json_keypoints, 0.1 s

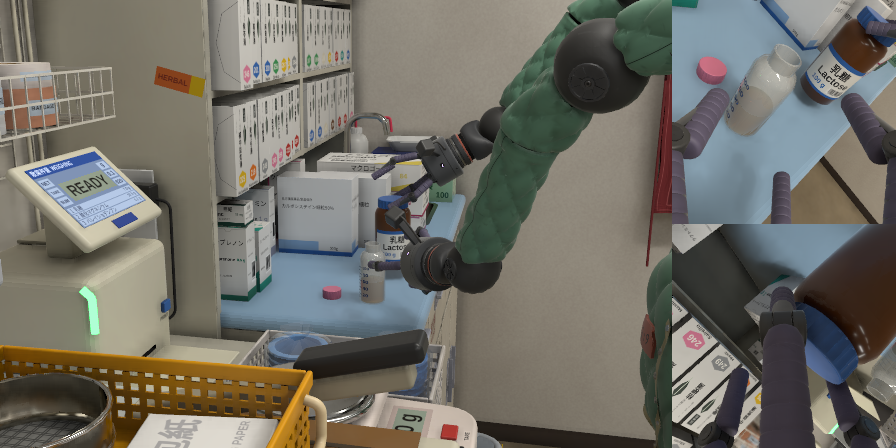R 603 -434 168, 84 13 -53, -52 -7 -85, 68. L 551 -236 93, 55 -80 -25, -29 -46 84, 82. Camera 368 982 473, 22 -94 -25, -97 -23 -1
{"right": {"points": [501.9, -448.9, 231.2, 625.8, -430.6, 205.5, 579.6, -436.9, 130.4]}, "left": {"points": [484.6, -140.5, 122.4, 536.1, -259.6, 135.4, 565.4, -212.6, 49.8]}}

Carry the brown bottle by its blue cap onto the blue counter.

{"right": {"points": [501.8, -448.7, 223.4, 615.3, -431.8, 180.8, 590.0, -435.3, 139.5]}, "left": {"points": [489.7, -148.2, 105.2, 542.2, -265.9, 124.7, 573.6, -222.1, 38.1]}}
